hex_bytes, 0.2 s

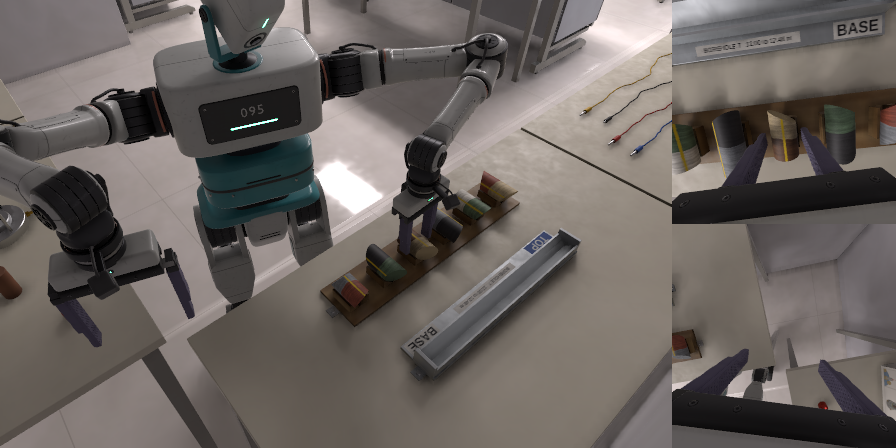R -313 615 388, 0 100 0, -94 0 -34, 128. L 165 819 729, 2 100 3, -76 3 -65, 62. Base. Camera 874, -2 72 69, 100 3 0

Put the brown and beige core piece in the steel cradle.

80080080080080080000080080584E80B8027FFD3E800800800
